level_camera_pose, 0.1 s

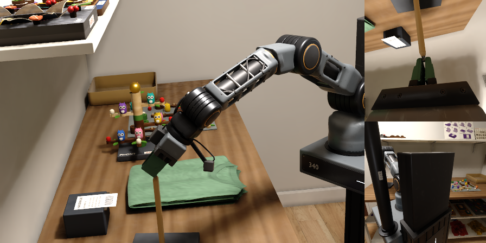R -113 522 1126, -67 74 1, -2 0 -100, 5. Base. Camera 1594, -3 34 94, 100 8 0
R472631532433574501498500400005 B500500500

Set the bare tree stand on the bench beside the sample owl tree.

R472628532433574502498500400000
